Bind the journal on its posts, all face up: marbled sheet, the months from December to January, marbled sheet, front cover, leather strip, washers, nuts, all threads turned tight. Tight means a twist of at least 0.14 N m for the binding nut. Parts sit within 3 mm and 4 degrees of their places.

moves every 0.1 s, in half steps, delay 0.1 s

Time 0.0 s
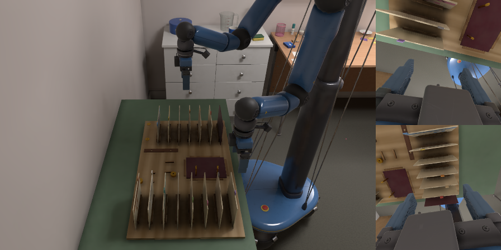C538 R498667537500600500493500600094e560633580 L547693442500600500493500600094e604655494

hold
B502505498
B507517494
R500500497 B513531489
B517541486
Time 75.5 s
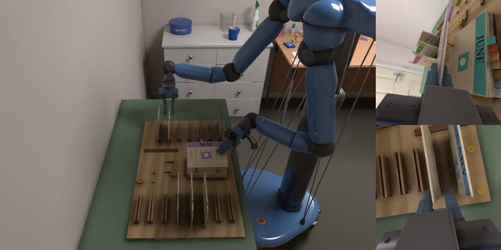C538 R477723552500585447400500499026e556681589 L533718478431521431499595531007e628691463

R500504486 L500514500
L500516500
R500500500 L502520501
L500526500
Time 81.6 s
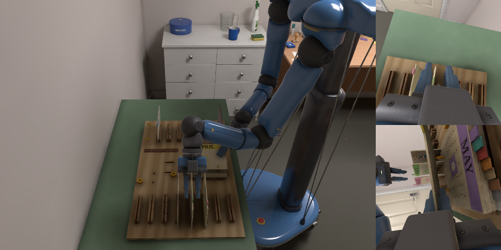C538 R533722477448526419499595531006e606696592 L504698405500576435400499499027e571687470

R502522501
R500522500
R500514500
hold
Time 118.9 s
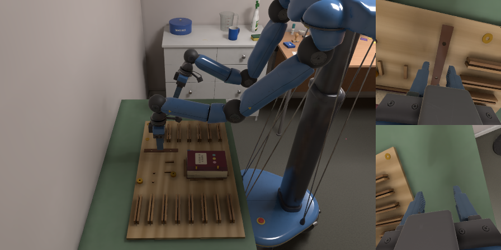C538 R483718595467594492512512599065e577691594 L469731505500600500499500600037e548673493

R471496551516500499500 L500498497500500500500
R485498524
hold
L500500500
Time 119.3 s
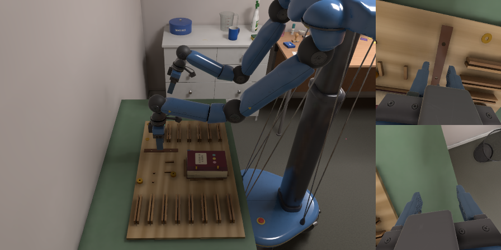C538 R476718608469595503512501599070e569688597 L469731505500600500499500600037e548673493

R500500500
L502502501
L502512504
L501524506
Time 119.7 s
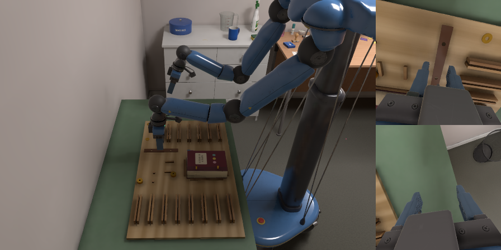C538 R476718608469595504512500599070e569688596 L469731505500600500499500600037e548673493

L500530503
R500498500501500498500 L502530501
L502526501
R500500500500500500500 L500518500
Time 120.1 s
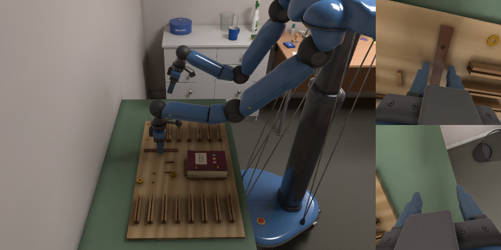C538 R476717608469595504512500599070e569688596 L469738506500600500499500600037e548673493

L500508500
L500504500
hold
R500500500
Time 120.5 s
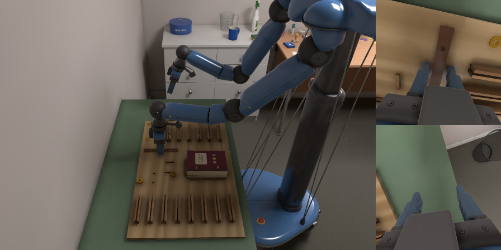C538 R476718608469595504512500599070e569688596 L469739506500600500499500600036e547673494

L501506498500500500464
hold
hold
hold
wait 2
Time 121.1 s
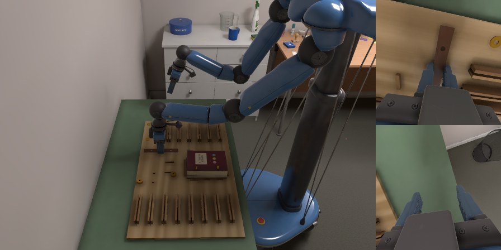C538 R476718608469595504512500599070e569688596 L469739506500600500499500600021e547673493

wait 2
R498494499 L502500501
R498482499e500482500 L502488501e502484501
R500466500e500464500 L500468500e500464500
R502454501e500456500 L500452500e498456499
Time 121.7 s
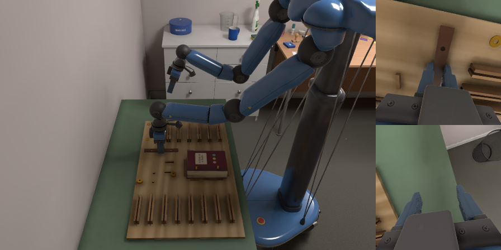C538 R476716608469595504512500599070e569687596 L469738506500600500499500600021e548672493

R503452500e500458500 L503452500e500458500
R503458500e500460500 L503458500e500458500
R500474500e503466500 L500472500e500464500
hold
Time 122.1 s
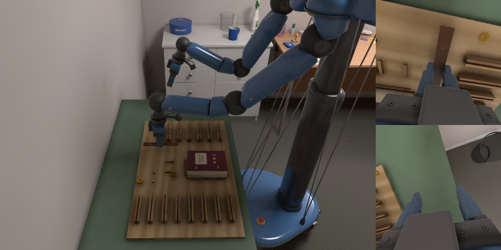C538 R476706608469595504512500599070e569677597 L469728506500600500499500600021e548662493

R500500500
hold
hold
hold
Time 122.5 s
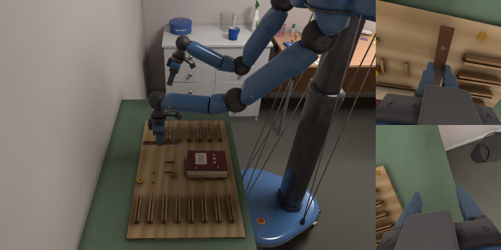C538 R476705608469595504512500599070e569675596 L469727506500600500499500600021e548660494

L513494489
L525488476
L545482458
L564476440
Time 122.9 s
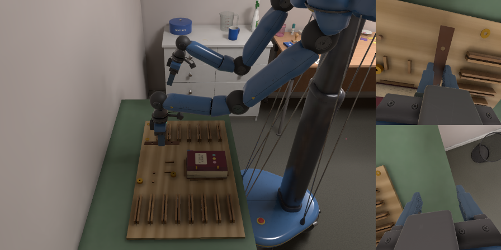C538 R476705608469595504512500599070e569675596 L471726503500600500499500600021e551663492

L580480429499500502500
L589484423
L592486423498500503500
L590486422498500503500
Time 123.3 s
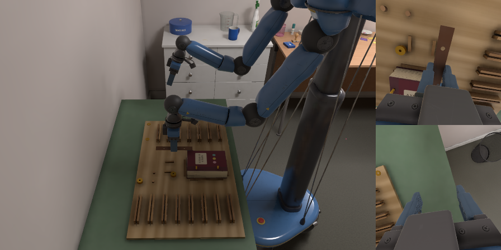C538 R476705608469595504512500599070e569675596 L488722489498600500499500600021e568674486

L592488423498500503500
L590490424
L585496428
L577504437501500496500
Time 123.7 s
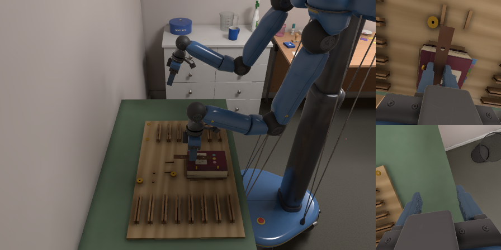C538 R476705608469595504512500599070e569675596 L508719472495600499499501600021e587681482

L556512456500500493500
L531516473501498491500
L514512488
hold
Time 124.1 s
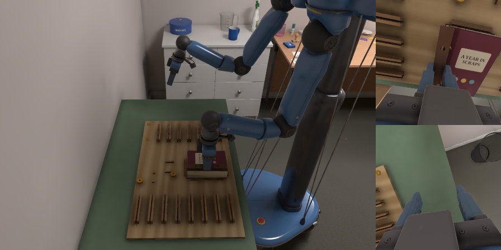C538 R476705608469595504512500599070e569675596 L520721462499600500498500600021e595682481

hold
hold
L500500517500502500500
L497502532
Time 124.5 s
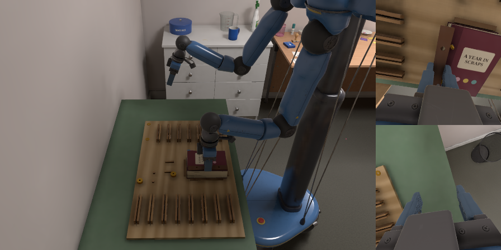C538 R476705608469595504512500599070e569675596 L520721461500600500498500600021e595682481

L498504523
L500504507
L499506502
L500508500
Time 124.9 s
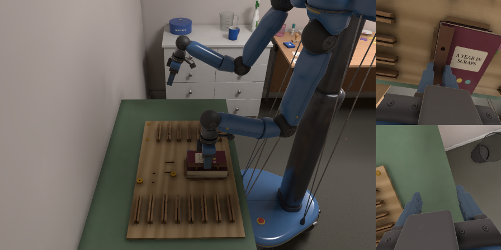C538 R476705608469595504512500599070e569675596 L520722466500600500499500600021e596682482

L500510500
L500512500
L500514500
L500516500
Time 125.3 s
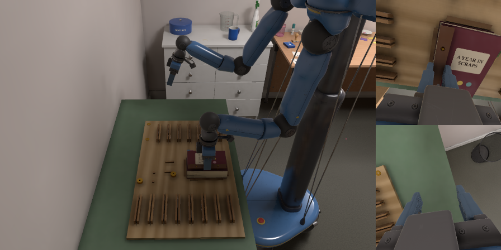C538 R476705608469595504512500599070e569675596 L520725466500600500499500600021e597682482

L500514500
L500508500
hold
hold
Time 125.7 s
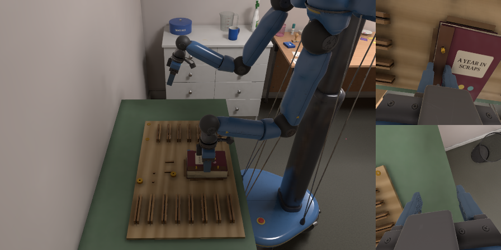C538 R476705608469595504512500599070e569675596 L520727466500600500499500600021e597683482

L500500500500500500510
hold
hold
hold
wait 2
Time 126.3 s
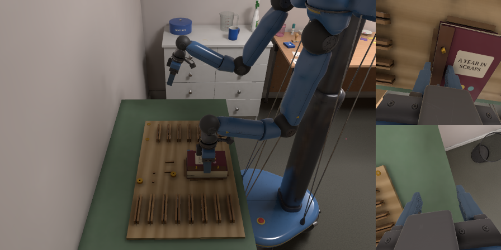C538 R476705608469595504512500599070e569675596 L520727466500600500499500600031e597683482

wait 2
R493496485500498497464 L500486500
R482492467499494494500 L499468494499498502500
R465484438501490488500 L490452469496492509500
R453478415502486484500 L481444437494484518500
